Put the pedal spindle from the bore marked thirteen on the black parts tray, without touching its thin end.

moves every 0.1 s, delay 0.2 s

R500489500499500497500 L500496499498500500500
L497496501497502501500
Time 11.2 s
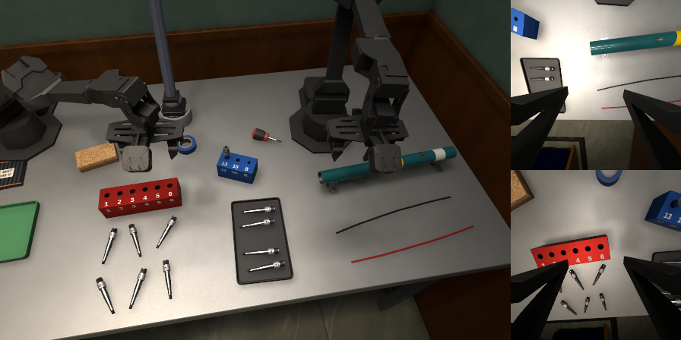C555 R444652363498600501600502504066 L552642354500600501600500504066

L493497503495505503500
L486499508492510506500
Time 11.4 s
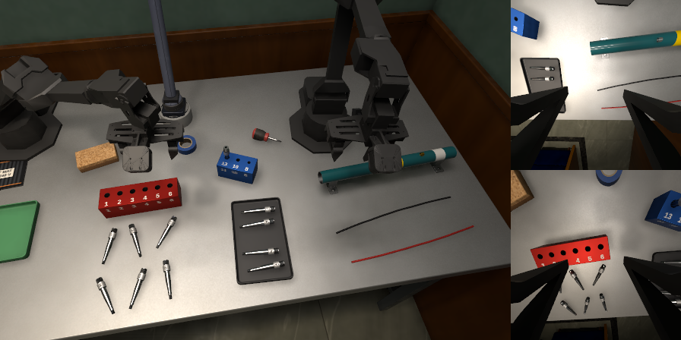C555 R444653363498600501600502504066 L552642354500600501600500504066

L479500512490514509496
L473502514488517512500
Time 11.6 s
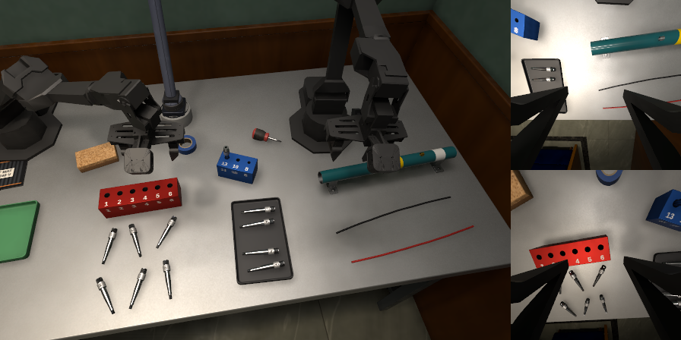C555 R444654363498600501600502504066 L551643355497600499600503499066

L471504515488518513495
L469505515487518513500
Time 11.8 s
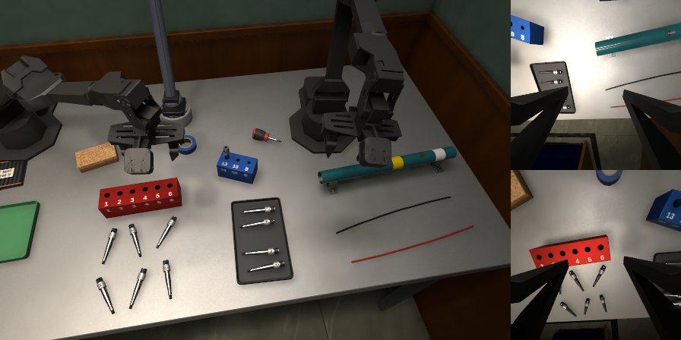C555 R444654363498600501600502504066 L547643357491599494599508489062

L469506515487518513500
L468507516487519514500
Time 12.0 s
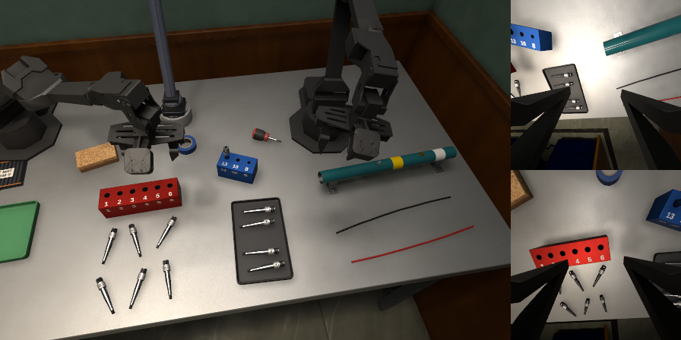C555 R444654363498600501600502504066 L542645360484598490597514478060

L469508516488519514496
L470509516488519514500
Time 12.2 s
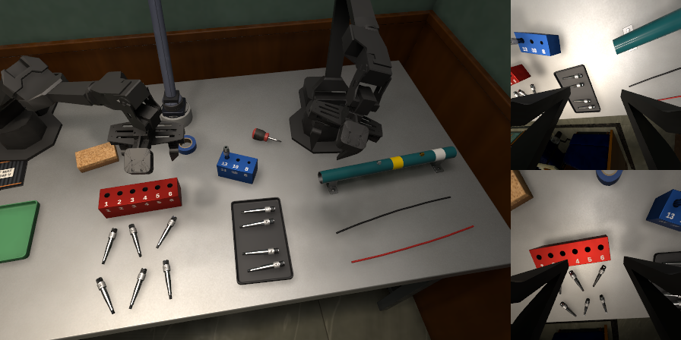C555 R444654363498600501600502504066 L537646362475596486592519466060

L470509515488518514500
L469509515488518514500
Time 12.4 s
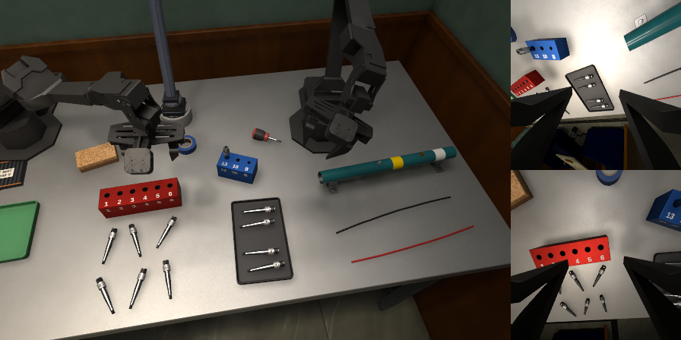C555 R444654363498600501600502504066 L533649365466593483586523455056

L469508515488518514496
L469509515488518514500
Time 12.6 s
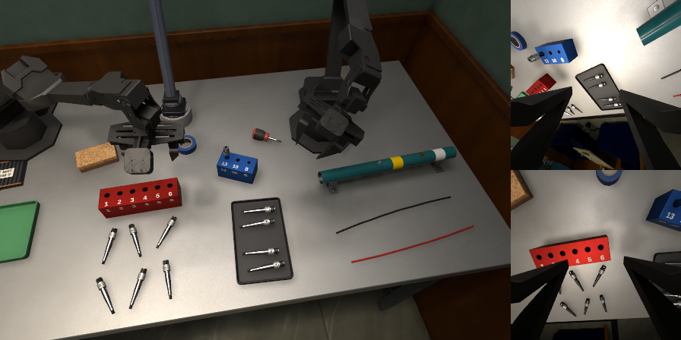C555 R444654363498600501600502504066 L528651367458589482579526444056

L470510516488518514500
L470512516489518514500
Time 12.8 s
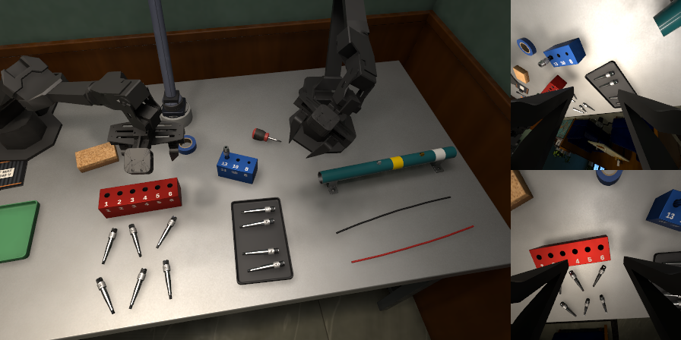C555 R444654363498600501600502504066 L523652370450584481570527434052

L469514515490518514496
L469515514491518514500
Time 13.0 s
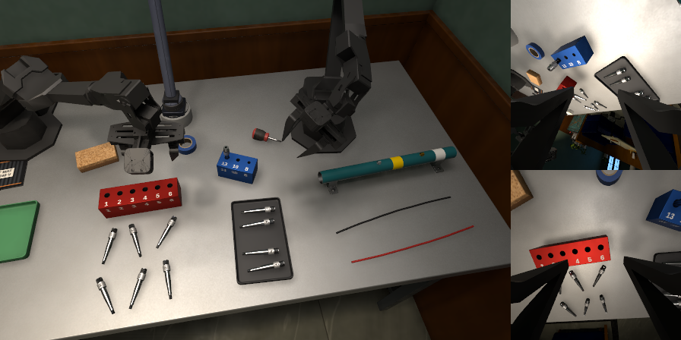C555 R444654363498600501600502504066 L519655373442579482560527425052

L470516514491518514500
L472515514491518514500
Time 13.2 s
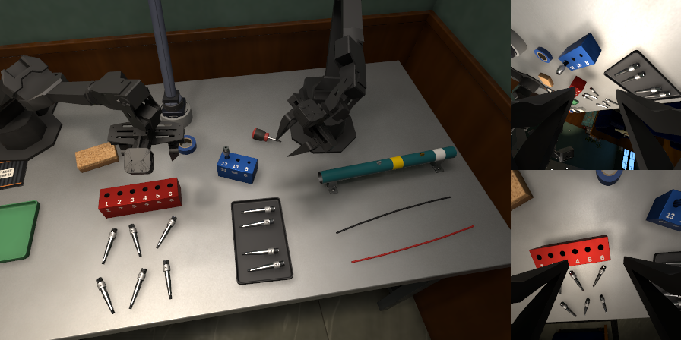C555 R444654363498600501600502504066 L514657375434574485549526417048

L474514514491518514500
L475512514491517514500
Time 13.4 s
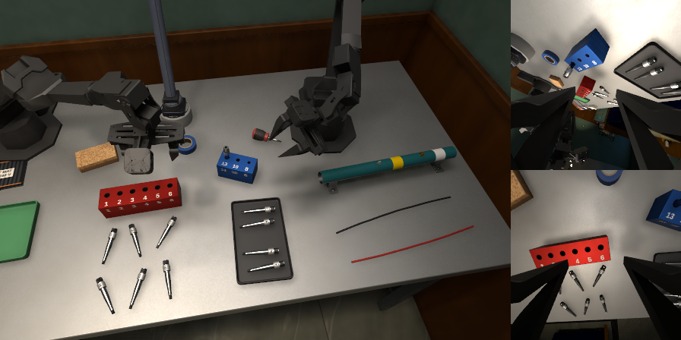C555 R444654363498600501600502504066 L509660377427568489537524410048

L475511514492517514497
L475510513492518514500
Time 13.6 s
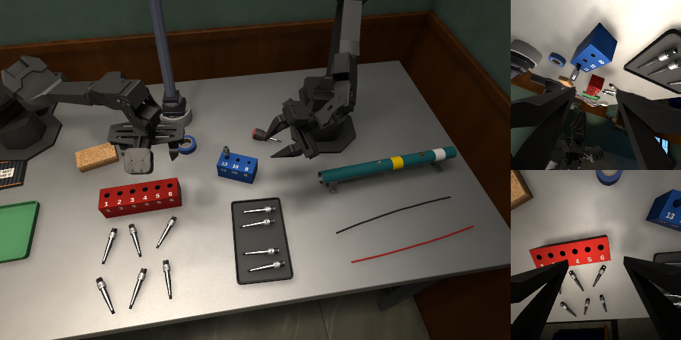C555 R444654363498600501600502504066 L505663380422562493525521405048

L476510513492518514500
L477509511492518514500
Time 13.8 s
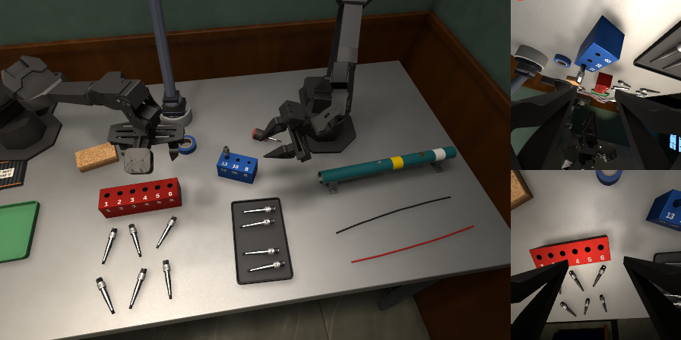C555 R444654363498600501600502504066 L502665382417556499513517402045

L477507509492517514500
L479506507492516513500
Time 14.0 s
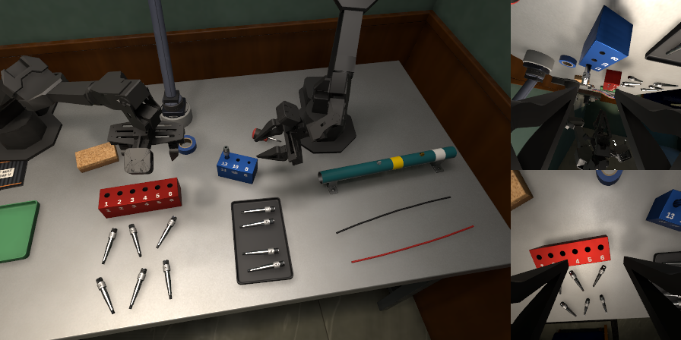C555 R444654363498600501600502504066 L498667383414550505501511401045

L481505504493514512500
L485502501494510509500
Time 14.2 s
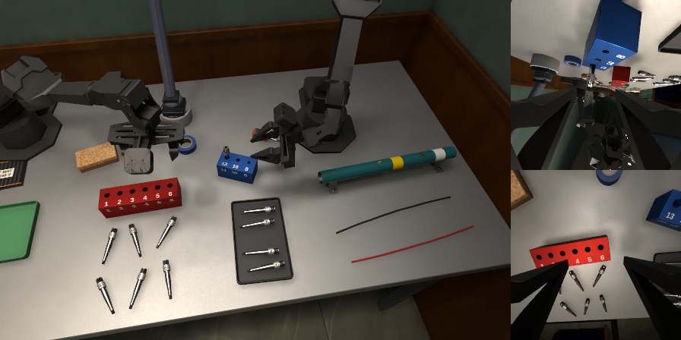C555 R444654363498600501600502504066 L495668385411544512490506401045

L488500498495507507500
L492499498
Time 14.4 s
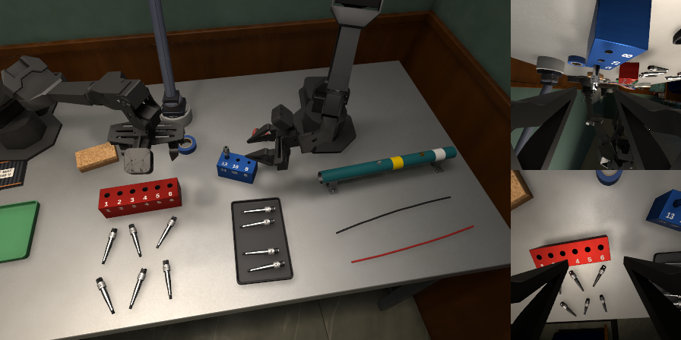C555 R444654363498600501600502504066 L492670386410540516483502401045

L494498497498503503500
hold
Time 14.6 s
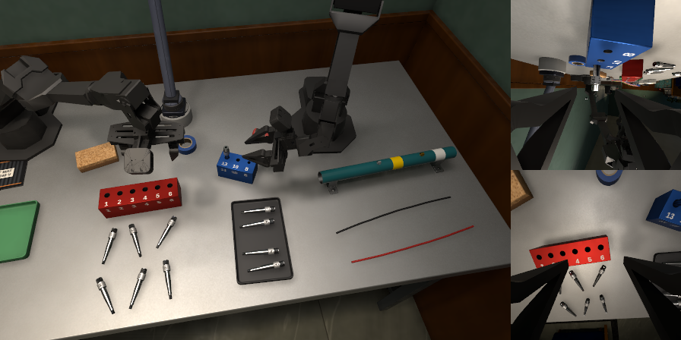C555 R444654363498600501600502504066 L491670386409538518480500402045

hold
hold
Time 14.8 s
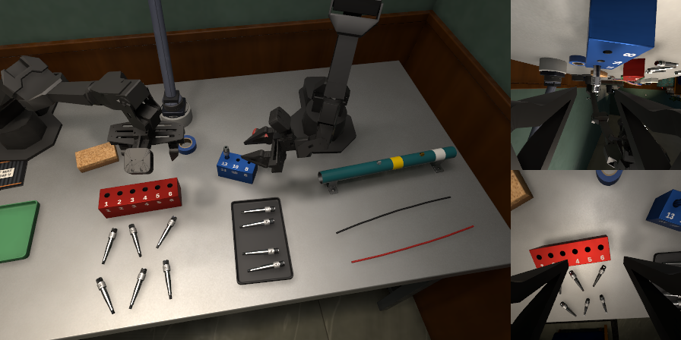C555 R444654363498600501600502504066 L491671386409538519479500402045

L493499498498500501500
L487502498
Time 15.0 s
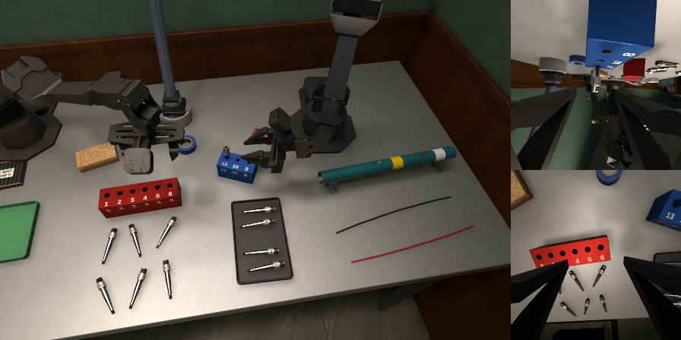C555 R444654363498600501600502504066 L491671386409538519479500402045

L479505499
L473507500
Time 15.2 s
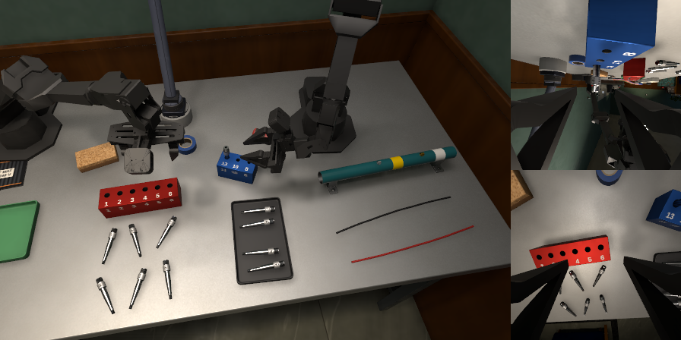C555 R444654363498600501600502504066 L489671386409538519479499402045

L471507500498499501500
L472506499498499501491
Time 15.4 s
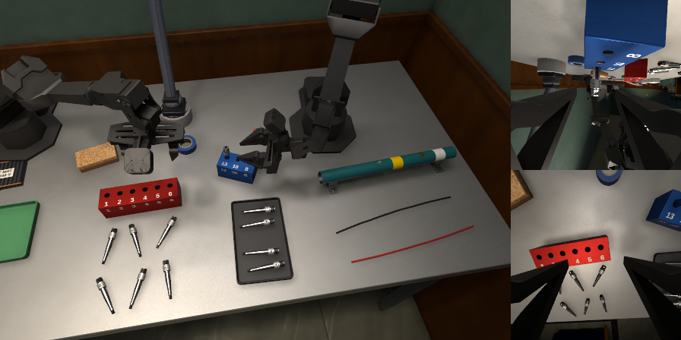C555 R444654363498600501600502504066 L486673387409538519479499402045

L478504498
L484502497
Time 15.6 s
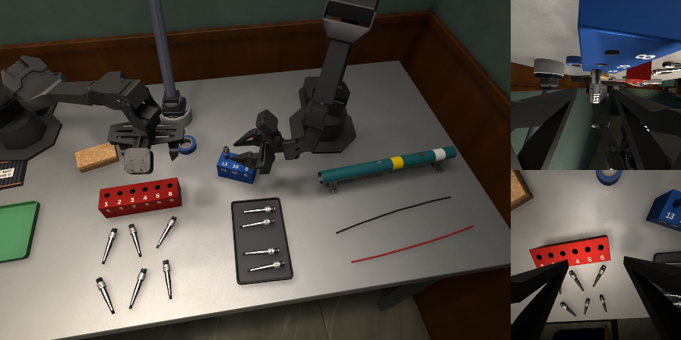C555 R444654363498600501600502504066 L481674388409538519479499402042

L490500497
hold
